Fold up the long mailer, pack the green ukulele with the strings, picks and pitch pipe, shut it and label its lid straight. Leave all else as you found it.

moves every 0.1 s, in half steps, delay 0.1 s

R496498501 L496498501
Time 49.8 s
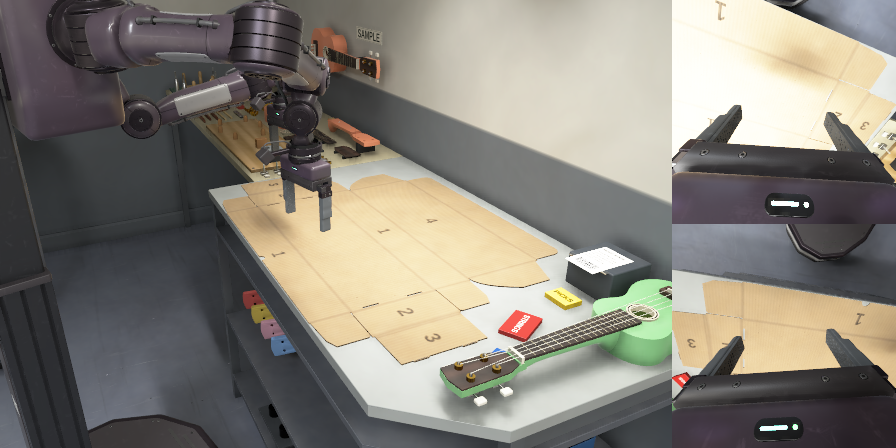C525 R481632535500600500439500579110e472533468 L466629632500600500439500579110e381592604

B503500494
R498498500 B511499480
B522499462
B530498448
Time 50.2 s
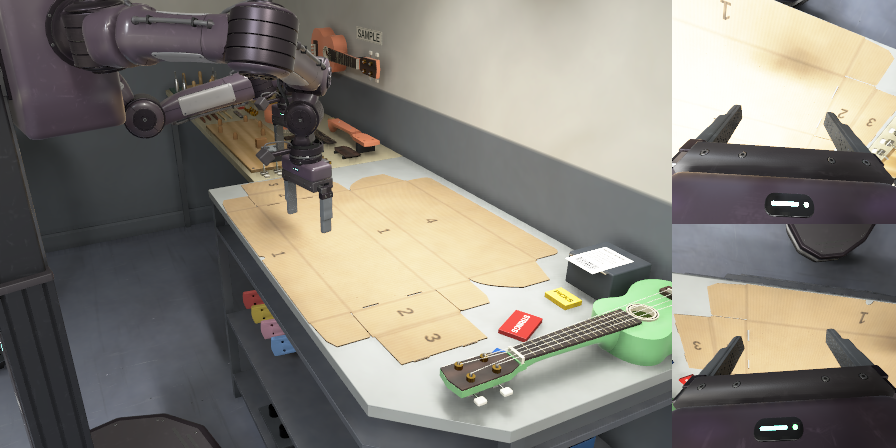C525 R484631530500600500444500583110e472533464 L474628628500600500444500583110e390592605

B532497443
B531497446
B525498456
B515499471
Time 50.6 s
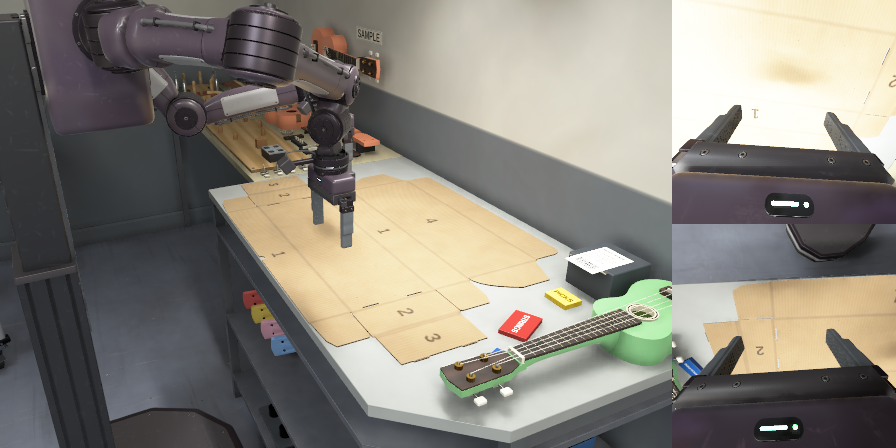C525 R495632517499600500458500591110e470533453 L502629615499600500458500591110e412592606

hold
hold
hold
hold
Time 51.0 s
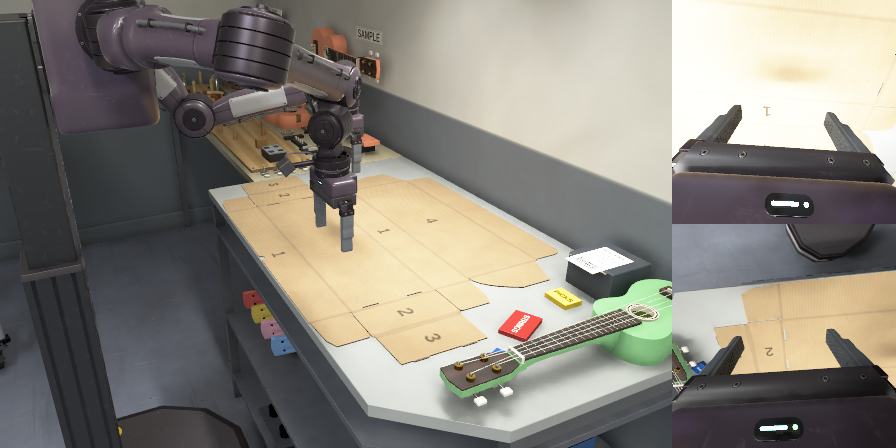C525 R494631515500600500460500592110e470533452 L502628613500600500460500592110e413593605

hold
hold
hold
hold
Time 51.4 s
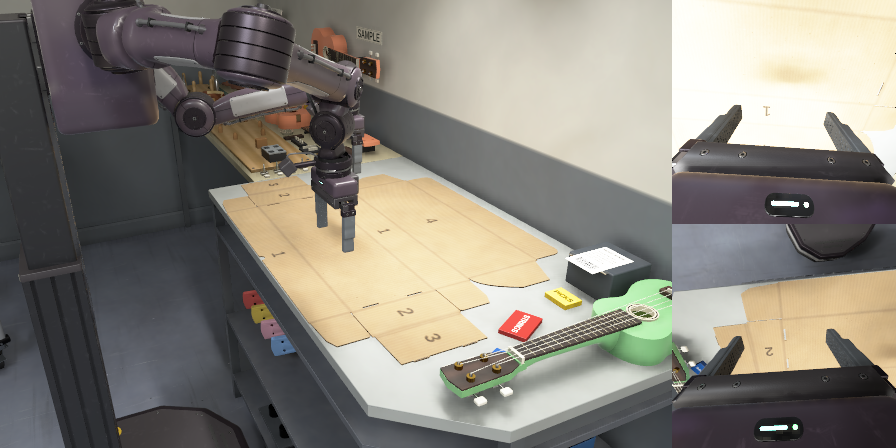C525 R495632515499600500460500592110e470533452 L503629613500600500460500592110e414592606

hold
hold
hold
L501500508502500498500
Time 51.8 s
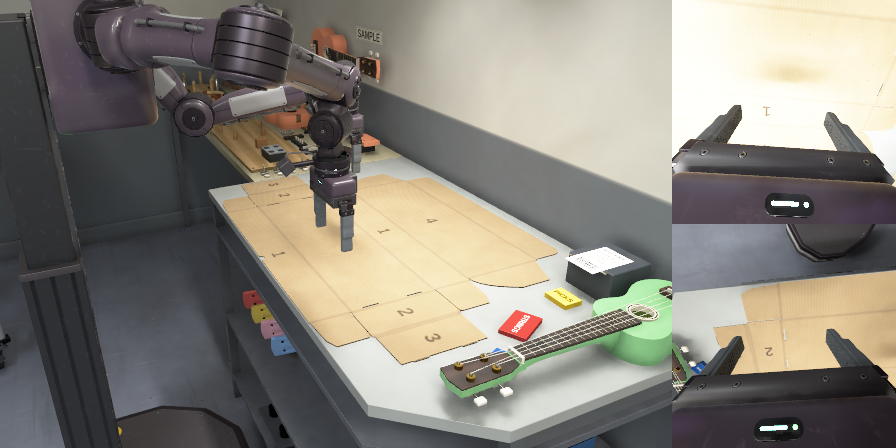C525 R495631515500600500460500592110e470533452 L503629613500600500460500592110e414592606

L507500519507500495500
L513500534513500490500
L520498552516500484500
L526498567519500479500
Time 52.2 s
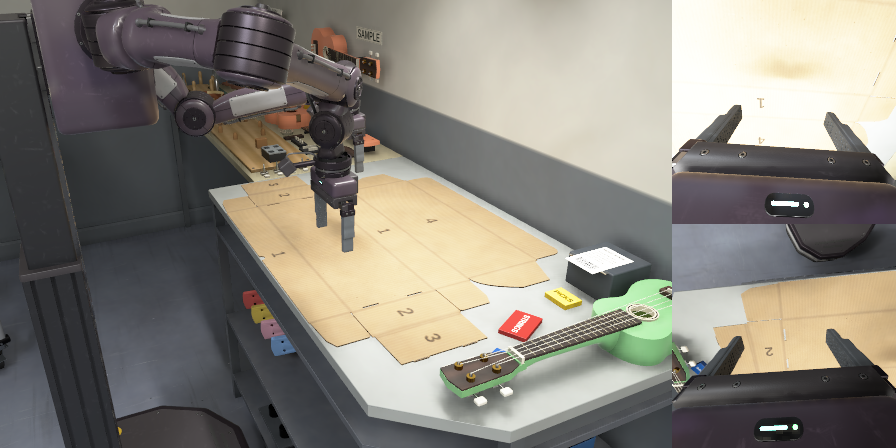C525 R495632515499600500460500592110e470533452 L506629620507599509459495591110e413593611

L529496575523502476500
L530494583525506476500e495490561
L531494586525508474500e490486570
L525496587522510473500e483484575
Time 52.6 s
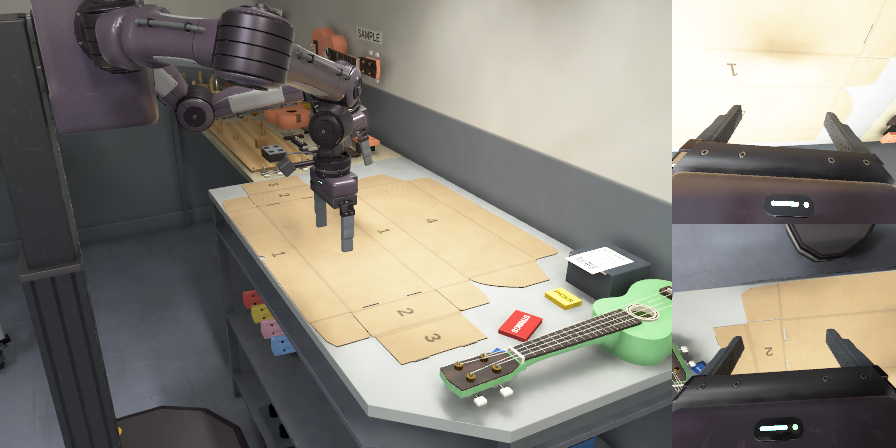C525 R495632515499600500460500592110e470533452 L513629638525593527461485591110e410592624

L517498587521514475500e477482580
L506504584517518479500e474476583
L492510582512520484500e468470584
L473520577505520489500e461464582
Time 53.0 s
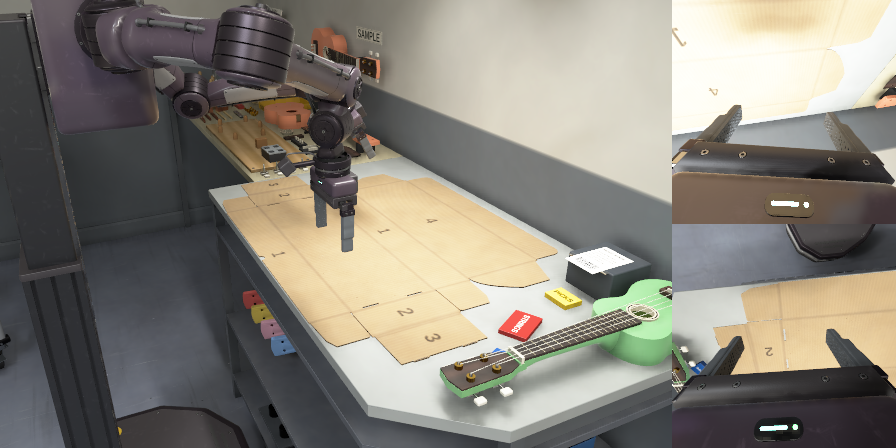C525 R495632515499600500460500592110e470533452 L515630657543583534470478593110e403587642

L452528574497518496500e459460579
L430536573493514505500e456456573
L407542572488510512500e453452565
L389542569482506517500e450450560
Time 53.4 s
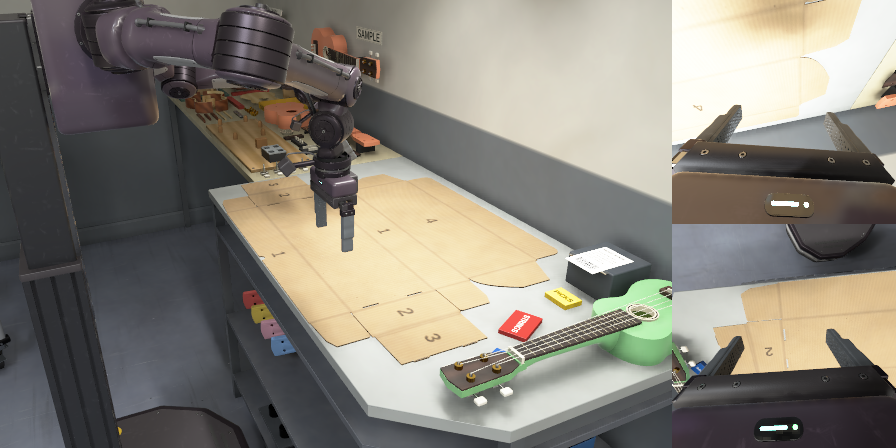C525 R495631515499600500460500592110e470533452 L501638673545586525481482596110e391577659

L372540567481502521500e449450554
L361534561479496525500e452452543
L356526553476488528500e455454535
L357516545476484528500e460454530
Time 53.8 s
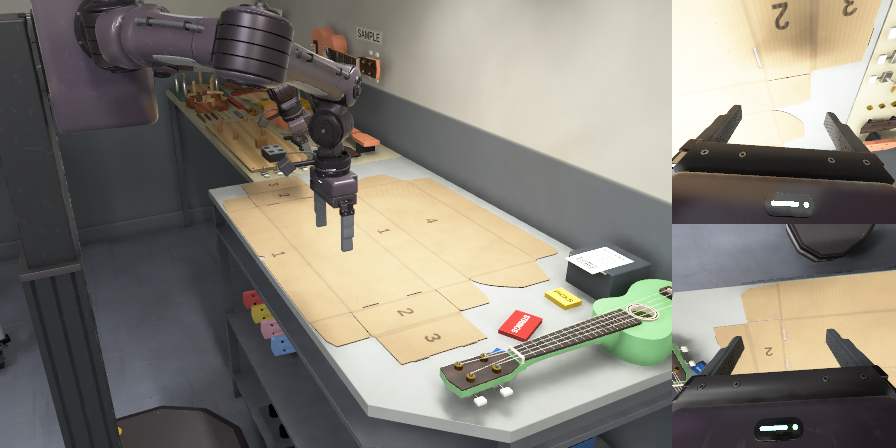C525 R495631515500600500460500592110e470533452 L470646687527596511480494598110e378566670

L364508538479484525500e461460524
L377502528481482523500e466466517
L394496519483482521500e475472512
L415494514486484516500e483478509
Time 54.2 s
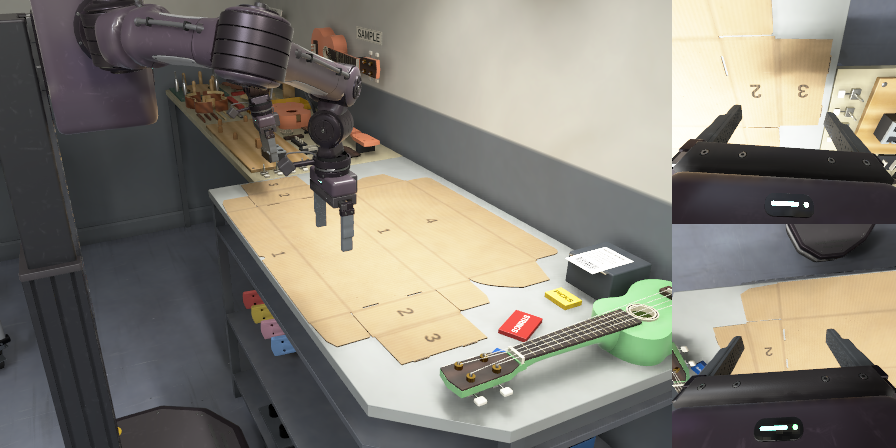C525 R494631515500600500460500592110e470533452 L442647694509600499466504594110e368558674

L436494507490488512500
L458494502493492509500
L480496501
hold
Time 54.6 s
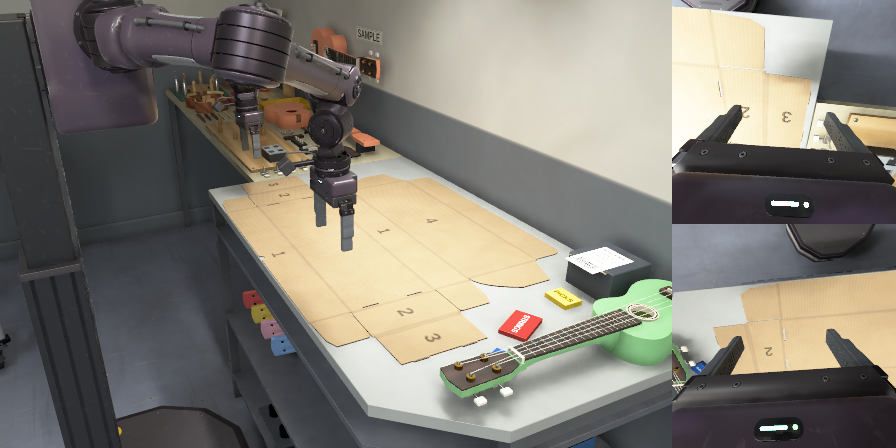C525 R495631515500600500460500592110e470533452 L433646695503600493460507591110e365555675

hold
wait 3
L497496496
L497496494
hold
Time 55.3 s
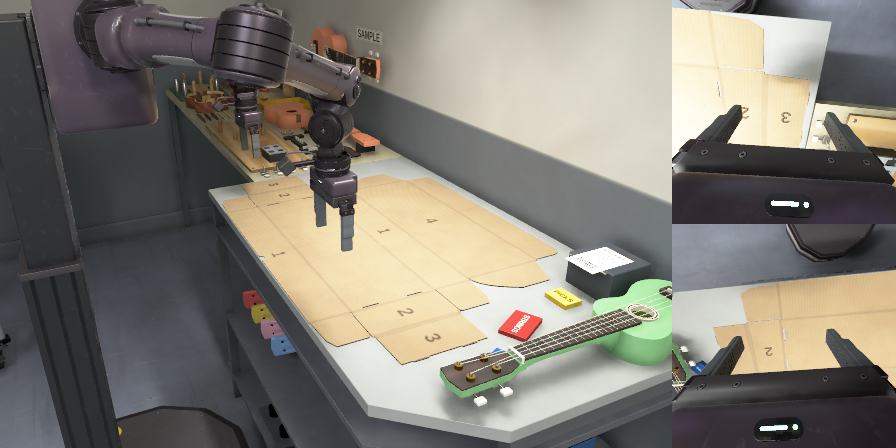C525 R495631515500600500460500592110e470533452 L433646695503600494460507591110e364555675

hold
hold
R500500498
R506500499
R518502497502498498500e505508503
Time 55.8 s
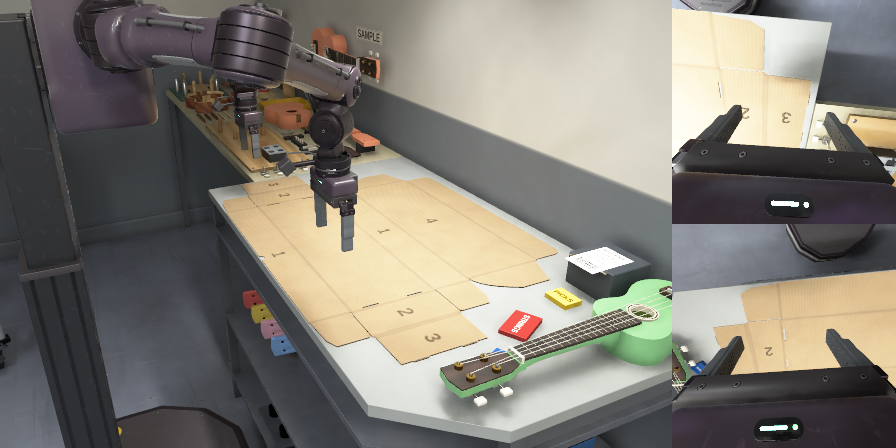C525 R495632515500600500460500592110e470533452 L432646695503600494460507591110e364555675

R532504497502496498500e503518504 Le508506499
R545506491502496498500e505522507
R555510486504496497500e503526506 Le508496501
R558512481e501534504
